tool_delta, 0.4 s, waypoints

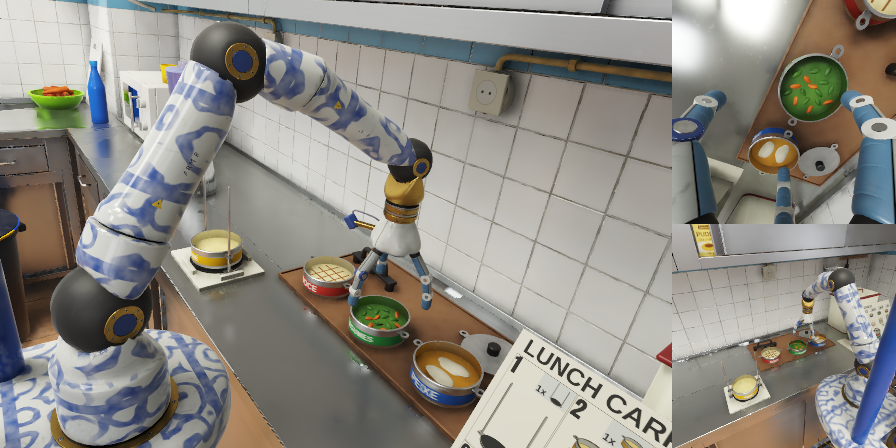R 141 451 720, 0 100 1, 83 0 55, 137, tips 0 -77 146, 66 39 147, -66 38 147. Base. Camera 600, 4 41 91, 100 -10 0

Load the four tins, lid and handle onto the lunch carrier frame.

R365550565500499498501i501499501m499500501 B500500500
